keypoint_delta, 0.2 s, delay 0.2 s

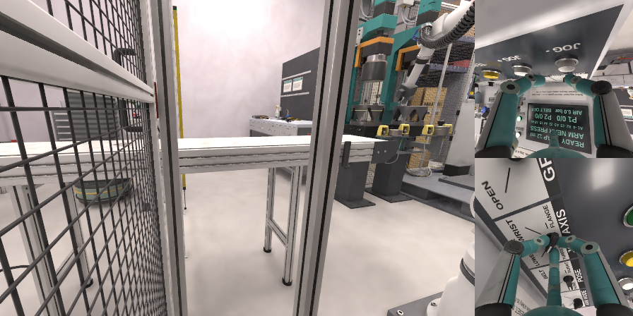R -922 72 2292, 0 100 0, -84 0 55, 14, tips 0 -17 147, 11 7 146, -13 9 146. L -1118 45 2491, 76 64 -5, -26 38 89, 93, tips 0 28 148, 21 -12 147, -96 -55 128. Base. Camera 1014, 0 24 97, 100 -1 0

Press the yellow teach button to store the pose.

R500501501490500496511500506t500502499i501499500m499499500 L519492429475502535522498546t500501500i500500500m499500499 B500500500
